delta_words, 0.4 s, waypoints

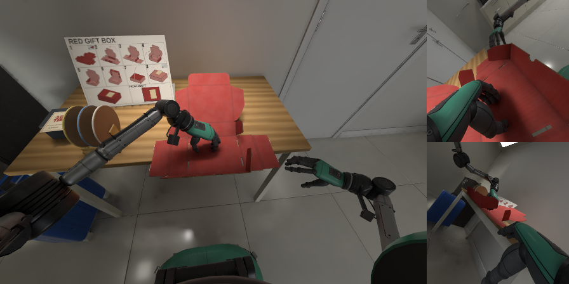R 333 523 262, -55 78 30, -68 -62 39, 96, tips 15 -12 123, 21 101 126, 4 106 125, -13 107 122, -28 105 102. L -23 468 345, 0 100 0, -99 0 -11, 46, tips 15 -16 124, 21 -78 125, 4 -77 125, -12 -79 122, -28 -81 109. Base. Camera 1245, 2 77 63, 100 -2 0

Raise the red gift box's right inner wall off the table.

R left 43 down 8 away 2 tipaway 2 ccw 2 tipleft 4t500500500i501502499m500498500r500499500l500500500 L left 3 down 10 near 1 tipleft 1 open 1t500500501i500499501m500499501r500500500l500500500 B500500500
